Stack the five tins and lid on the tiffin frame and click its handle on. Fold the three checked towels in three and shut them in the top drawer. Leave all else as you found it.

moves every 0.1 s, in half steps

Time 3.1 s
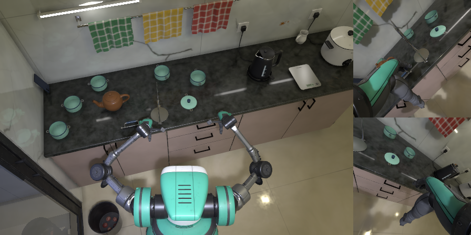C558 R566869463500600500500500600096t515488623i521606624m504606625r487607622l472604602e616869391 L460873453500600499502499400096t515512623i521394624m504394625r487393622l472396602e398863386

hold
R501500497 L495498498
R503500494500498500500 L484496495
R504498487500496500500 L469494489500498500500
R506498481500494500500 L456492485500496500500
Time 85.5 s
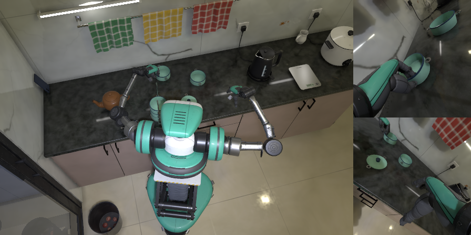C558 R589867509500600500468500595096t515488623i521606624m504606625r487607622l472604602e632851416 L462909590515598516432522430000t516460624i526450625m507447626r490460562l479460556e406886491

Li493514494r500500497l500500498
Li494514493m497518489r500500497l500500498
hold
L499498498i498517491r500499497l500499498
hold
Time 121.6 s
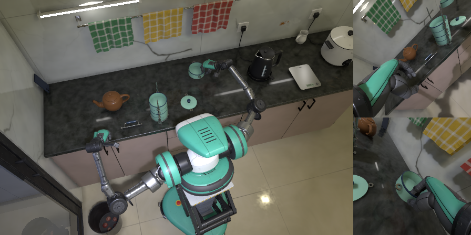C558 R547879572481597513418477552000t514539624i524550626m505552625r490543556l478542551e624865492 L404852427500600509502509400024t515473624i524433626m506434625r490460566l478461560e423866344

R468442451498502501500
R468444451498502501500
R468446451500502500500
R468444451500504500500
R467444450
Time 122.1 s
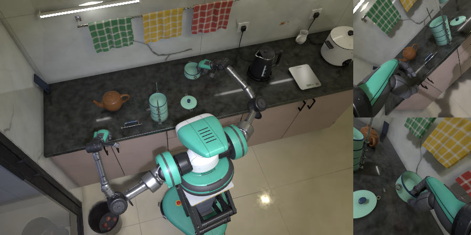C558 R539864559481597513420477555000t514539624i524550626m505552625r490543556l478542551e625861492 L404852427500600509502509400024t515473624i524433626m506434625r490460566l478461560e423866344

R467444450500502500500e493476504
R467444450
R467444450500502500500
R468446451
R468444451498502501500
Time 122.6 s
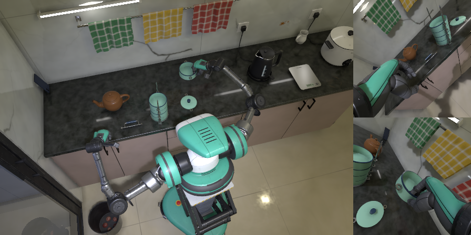C558 R530849546482597513421477556000t514539624i524550626m505552625r490543556l478542551e621855494 L404852427500600509502509400024t515473624i524433626m506434625r490460566l478461560e423866344

R468444451
R467444450500502500500i494482491
R464446449
R459452447500502500500
R454460447500502500500e468466508
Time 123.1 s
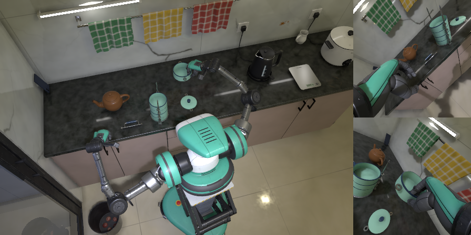C558 R520836532482597513422478558000t514539624i524549625m505552625r490543556l478542551e613848497 L404852427500600509502509400024t515473624i524433626m506434625r490460566l478461560e423866344

R450468447500502500500
R447474446
R445482445501502502500
R441490447
R440500450
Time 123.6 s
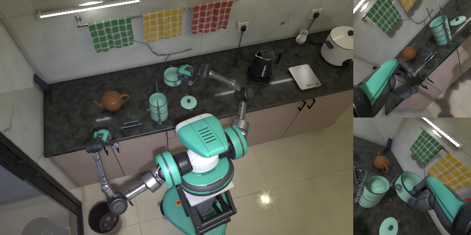C558 R505831518482597514423477559000t514539624i524549625m505552625r490543556l478542551e602841499 L404852427500600509502509400024t515473624i524433626m506434625r490460566l478461560e423866344

R438504451500500500500
R438506451
R438506451e454478499
R443506455
R451504462
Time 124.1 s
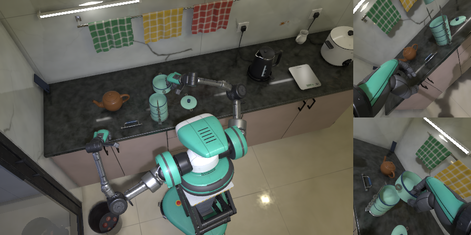C558 R489833505482597513423478559000t514539624i524549625m505552625r490543556l478542551e589836499 L404852427500600509502509400024t515473624i524433626m506434625r490460566l478461560e423866344

R461504468
R469502475
R480500483
R487500489t507533483i494482491
hold
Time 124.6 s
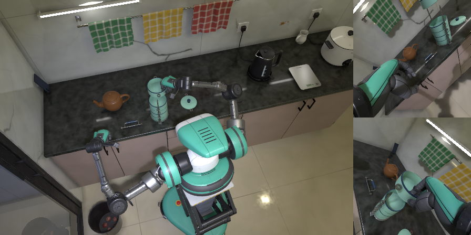C558 R483834500482597513423477559000t514539624i523549625m505552625r490543556l478542551e582835499 L404852427500600509502509400024t515473624i524433626m506434625r490460566l478461560e423866344

hold
hold
hold
R500500500500502500500
R498502501502504499500
R495506503502506499500
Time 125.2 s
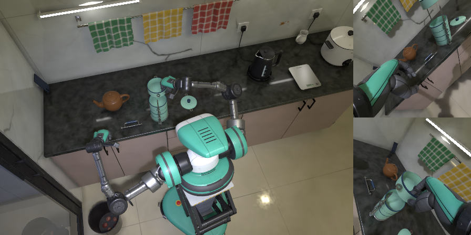C558 R482834501482597514424477561000t514539624i523549625m505552625r490543556l478542551e582834499 L404852427500600509502509400024t515473624i524433626m506434625r490460566l478461560e423866344

R495508503500506500500
R496514505500508500500
R496518505500508500500
R496522502
R500524500
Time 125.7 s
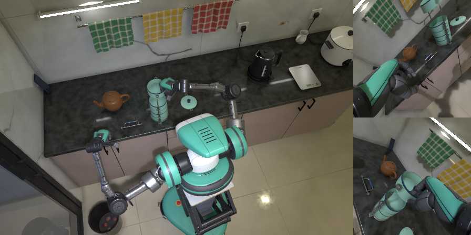C558 R481839502483598515427478565000t514539624i523549625m505552625r490543556l478542551e581835499 L404852427500600509502509400024t515473624i524433626m506434625r490460566l478461560e423866344

R500522500
R500518500
R502516499
R502512499
R500508500
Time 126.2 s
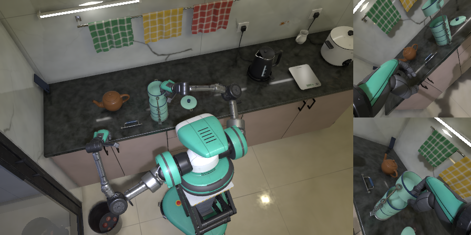C558 R481844502483597515427478564000t514539624i523549625m505552625r490543556l478542551e582838500 L404852427500600509502509400024t515473624i524433626m506434625r490460566l478461560e423866344

R500504500
hold
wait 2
R502502499
R501506497500502500500
R499508498
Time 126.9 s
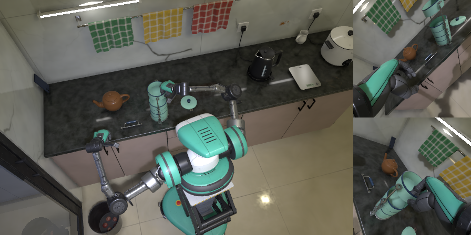C558 R481845502483598515427478565000t514539624i523550625m505552625r490543556l478542551e582839500 L404852427500600509502509400024t515473624i524433626m506434625r490460566l478461560e423866344

R499508498
R500508500
R500508500
R502508499e506496499
R502508499e509498500
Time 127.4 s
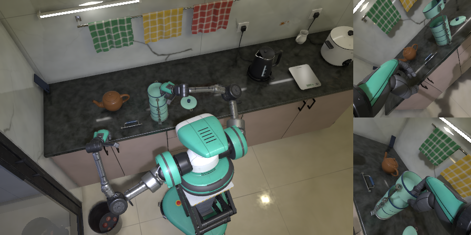C558 R481848502484598515427478565000t514539624i523549625m505552625r490543556l478542551e583839500 L404852427500600509502509400024t515473624i524433626m506434625r490460566l478461560e423866344

R502508499
R500510500
R500510500
R500508500
R502508499
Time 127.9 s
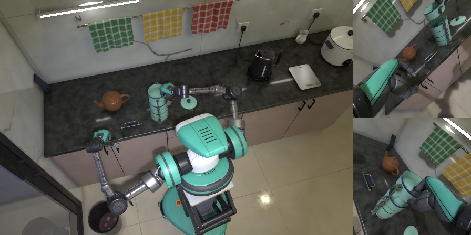C558 R481851502484598515427478565000t514539624i523549625m505552625r490543556l478542551e583841501 L404852427500600509502509400024t515473624i524433626m506434625r490460566l478461560e423866344

R502508499
R500506500
hold
hold
hold
R501518497
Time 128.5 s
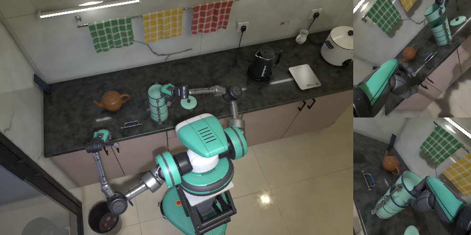C558 R481852502484598515427478565000t514539624i523549625m505552625r490543556l478542551e584841501 L404852427500600509502509400024t515473624i524433626m506434625r490460566l478461560e423866344

R501536497
R500540500
R501530502
R502516499
hold
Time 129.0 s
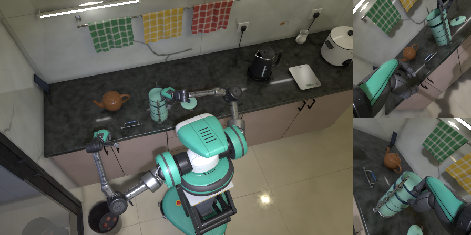C558 R481861502484598515427478565000t514539624i523549625m505552625r490543556l478542551e585845502 L404852427500600509502509400024t515473624i524433626m506434625r490460566l478461560e423866344

hold
R500498500
hold
R500502500
R500504500
R500506500
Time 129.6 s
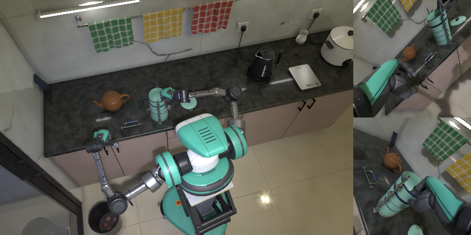C558 R481861502484598515427478565000t514539624i523549625m505552625r490543556l478542551e585846502 L404852427500600509502509400024t515473624i524433626m506434625r490460566l478461560e423866344

R500506500
R500506500
R500506500
R500506500
R502506499
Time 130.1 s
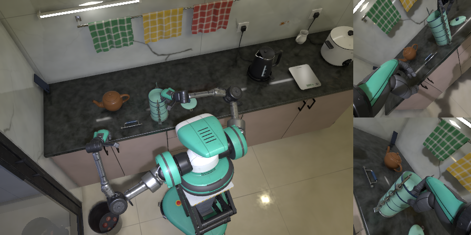C558 R481863502484598515427478565000t514539624i523549625m505552625r490543556l478542551e585847502 L404852427500600509502509400024t515473624i524433626m506434625r490460566l478461560e423866344

R502506499
R500506500
R500498500
hold
hold
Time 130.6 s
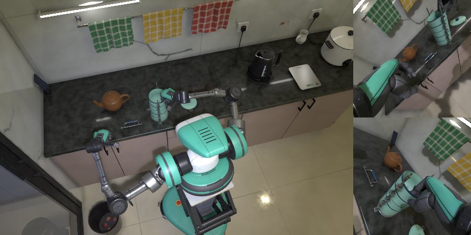C558 R481863502483598515427478565000t514539624i523549625m505552625r490543556l478542551e585847502 L404852427500600509502509400024t515473624i524433626m506434625r490460566l478461560e423866344

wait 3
Rt504520492i497488495m500491495
Rt501504499i500498499m500498499
Rt500499500i500501500m500501500
Rt500499500i500501500m500501500
Rt500499500i500502500m500502500
Rt500498500i500502500m500502500
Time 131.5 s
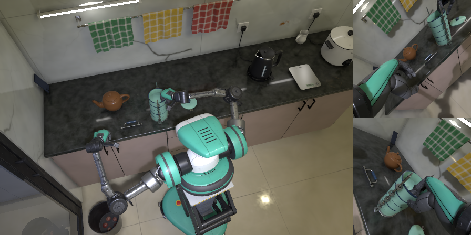C558 R481863502483597515427478565002t514536624i523552626m505555625r490543556l478542551e585847502 L404852427500600509502509400024t515473624i524433626m506434625r490460566l478461560e423866344

Rt501493500i500511500m500507500r500499502l500499502
Rt501490500i500515501m501510500r500497504l500499503
Rt501494500i500510500r500498506l501497504
Rr500500504l501499505
Rr500500503
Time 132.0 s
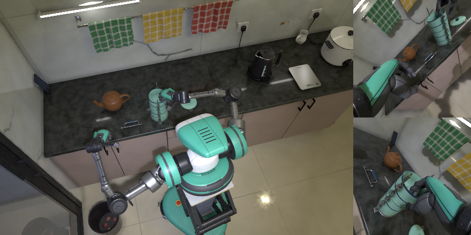C558 R481863502483597515427478565022t515528624i523565626m506565625r490541562l479539556e585847502 L404852427500600509502509400024t515473624i524433626m506434625r490460566l478461560e423866344

Rr500500502l500500503
Rr500500502
Rr500500502l500500502
Rr500500502
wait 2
R502492499t500496500i501505499m500505500
R502480499t500490500i501510499m500510500
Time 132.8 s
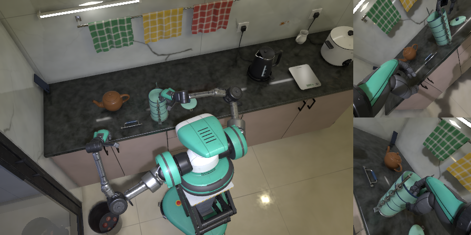C558 R481863502483597515427478565024t515527624i523566625m506566625r490541566l478539560e585847502 L404852427500600509502509400024t515473624i524433626m506434625r490460566l478461560e423866344

R499466498t500489500i500511500m500511500
R502456499
R514448506497498499500
R530448514496498497500i500501500
R549472524495496496500
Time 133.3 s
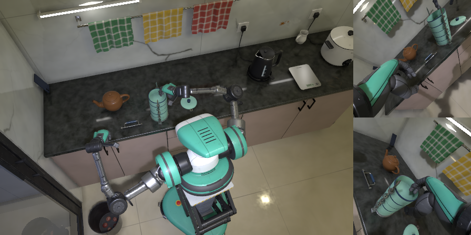C558 R484852503484598513427479565046t515516624i523577625m506577625r490541566l478539560e586843501 L404852427500600509502509400024t515473624i524433626m506434625r490460566l478461560e423866344

R565498529495496496500
R571514533495496494500e566520497
R571518533495496494500e566518493
R568520535495494494500e562520490
R565526534495494494500e562524488
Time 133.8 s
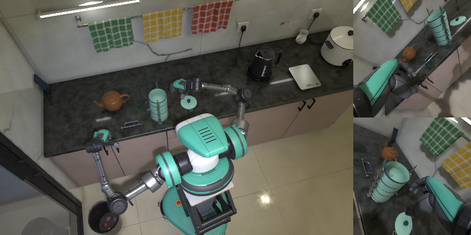C558 R502854511489599508423486562046t515516624i523577625m506577625r490541566l478539560e602848500 L404852427500600509502509400024t515473624i524433626m506434625r490460566l478461560e423866344

R561532536495496494500
R556540538494496492500
R546548541496494493500
R537556541496496493500
R530560541495496496500
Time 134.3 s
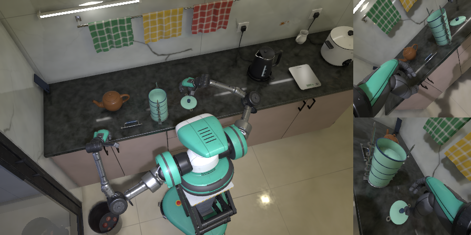C558 R516866522495600504420493559046t515516624i523577625m506577625r490541566l478539560e615855497 L404852427500600509502509400024t515473624i524433626m506434625r490460566l478461560e423866345

R523564540495496496500
R518568538497496495500
R515568537497498495500
R512570532498498496500e514518493
R511574526498498496500e516516492
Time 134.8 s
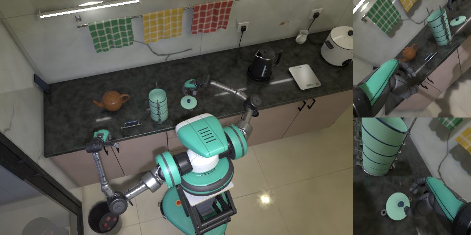C558 R521885532499600500418499557046t515516624i523577625m506577625r490541566l478539560e619862495 L404852427500600509502509400024t515473624i524433626m506434625r490460566l478461560e423866345

R507576519
R503576510
R502570504
R502562499
R500550500
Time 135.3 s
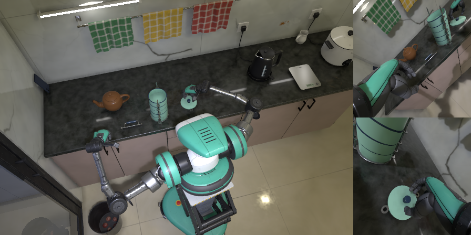C558 R522904534500600500417500556046t515516624i523577625m506577625r490541566l478539560e622868493 L404852427500600509502509400024t515473624i524433626m506434625r490460566l478461560e423866345

R500540500
R500528500
R500516500
R502508499
hold
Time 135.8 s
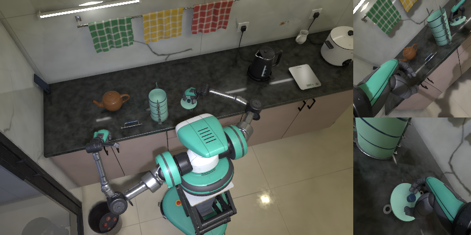C558 R522910534499600501417499556046t515516624i523577625m506577624r490541566l478539560e622870493 L404852426500600509502509400024t515473624i524433626m506434625r490460566l478461560e423866345

Rm501501501
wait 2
R502502499t500505500i500495500m500496501
R502496499
R500496500t500505500i500495500
Rt500504500i500495500m500495500
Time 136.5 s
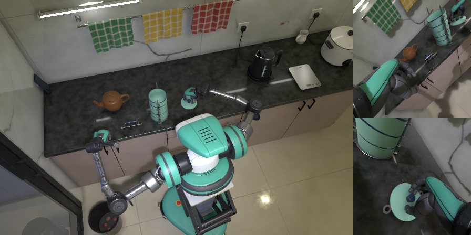C558 R522909534500600500417500556038t515521624i524572625m506574625r490541566l478539560e622870493 L404852427500600509502509400024t515473624i524433626m506434625r490460566l478461560e423866345

Rt500504500i500495500m500495500
Ri500495500m500494500
Rt500504500i500495500m500494500
Rt500504500i500495500m500494500
Rt500504500i500495500m500495500
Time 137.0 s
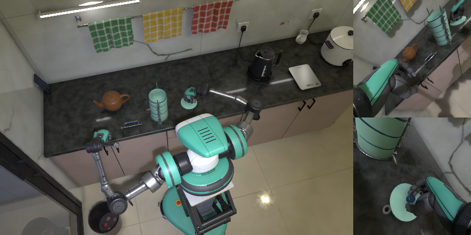C558 R522909534500600500417500556024t515526624i524564625m506565625r490541566l478539560e622869493 L404852427500600509502509400024t515473624i524433626m506434625r490460566l478461560e423866345

Rt500504500i500495500m500495500
Rt500504500i500495500m500494500
R502502499t500503499i500498499m500498499
Rt501511497i499495498m500496498r500500498l501500498
Rt502520494i498492497m499493496r500500497
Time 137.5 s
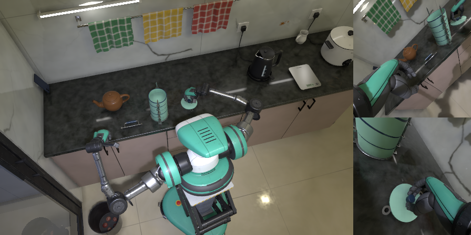C558 R522909534500600500417500556017t515529624i524561625m507562625r490541565l479539559e622869493 L404852427500600509502509400024t515473624i524433626m506434625r490460566l478461560e423866345

Rt502521493i498490497m499491496r500500497l501500497
Rt502521493i498489496m499490495r500500497
Rr500500497l501500498
Rm500490496r500500497l500500498
Rr500500497l500500498
hold
Rr500501497l500501498
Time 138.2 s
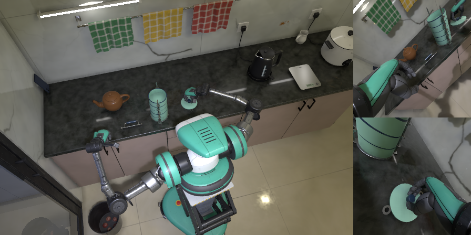C558 R522909534500600500417500556016t515530624i523560625m506561625r490540559l479539554e622870493 L404852427500600509502509400024t515473624i524433626m506434625r490460566l478461560e423866345

hold
hold
R499492498r499501499l500501498
R496482497
R495464496
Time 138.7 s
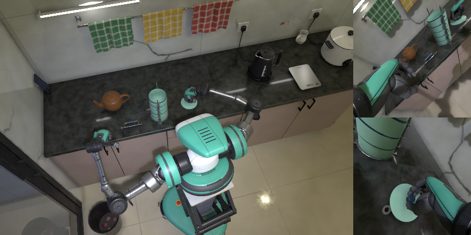C558 R522908534500600500417500556016t515530624i523560625m506561625r490542556l478541551e622869493 L404852427500600509502509400024t515473624i524433626m506434625r490460566l478461560e423866345

R495452494
R491436491e489476508
R488428490e485472510
R487420489
R487420489
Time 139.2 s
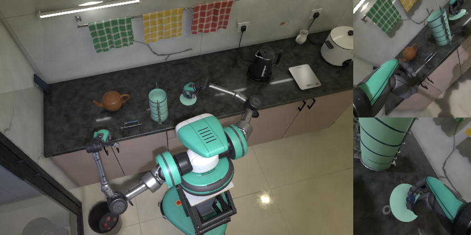C558 R519891532500600500417500556016t515530624i523560625m506561625r490542556l478541551e619864495 L404852427500600509502509400024t515473624i524433626m506434625r490460566l478461560e423866344

R485418488500502500500
R482420487
R480420488500504500500
R479420486500506500500e464460512
R478422484500506500500
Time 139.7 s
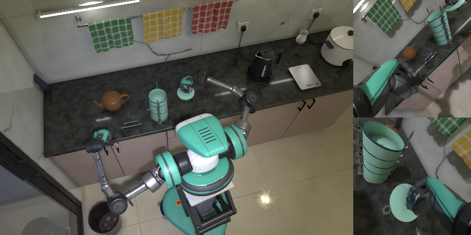C558 R515870529500600500419500559016t515530624i523560625m506561625r490542556l478541551e611856499 L404852427500600509502509400024t515473624i524433626m506434625r490460566l478461560e423866344

R476422483500506500500
R473424483499508498500
R474422484500508500500
R474422484500506500500
R474424484500506500500
